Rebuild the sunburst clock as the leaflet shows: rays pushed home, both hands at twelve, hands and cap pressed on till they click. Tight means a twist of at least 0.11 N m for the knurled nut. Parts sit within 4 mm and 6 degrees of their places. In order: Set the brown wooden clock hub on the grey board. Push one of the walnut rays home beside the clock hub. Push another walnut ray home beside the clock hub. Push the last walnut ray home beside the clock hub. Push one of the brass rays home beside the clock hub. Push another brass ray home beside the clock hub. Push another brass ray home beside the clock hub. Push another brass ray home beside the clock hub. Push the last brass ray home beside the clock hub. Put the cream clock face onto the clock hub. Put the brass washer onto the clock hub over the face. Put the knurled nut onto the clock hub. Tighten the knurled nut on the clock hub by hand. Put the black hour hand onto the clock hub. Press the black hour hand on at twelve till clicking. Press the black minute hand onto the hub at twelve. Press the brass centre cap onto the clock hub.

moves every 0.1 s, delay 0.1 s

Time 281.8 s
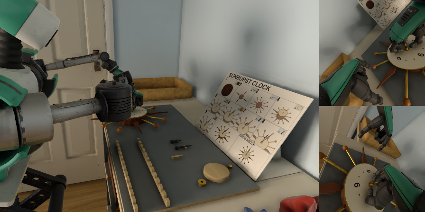C520 R472602503507600503522495597013t517527606i517566608m506543571r490541562l478540556e472551394 L459592541500600500400500496062t515506624i515401625m506457574r490460566l478461560e357557515

R499492500r500500502l500500502
R500484500r500500502
R501478499t500501500m500500501
R500474500l501499501
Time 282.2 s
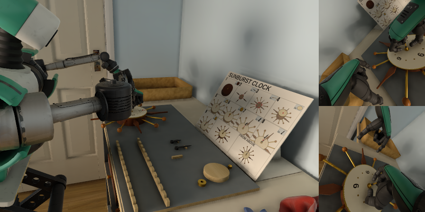C520 R472599503507600503522495597013t517527606i517566608m506543573r490540565l478540559e472550394 L459592541500600500400500496062t515506624i515401625m506457574r490460566l478461560e357557515

R499477500
R499482500
R500490500
hold
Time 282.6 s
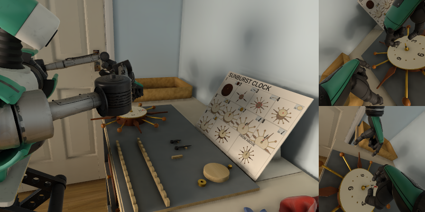C520 R472590503508600503522495597012t518527606i517566608m506543574r490540566l479539559e472546394 L459592541500600500400500496062t515506624i515401625m506457574r490460566l478461560e357557515

hold
hold
R502493496t499495500i499505500
R506487491500499500500
R515488477499497500500e519493478
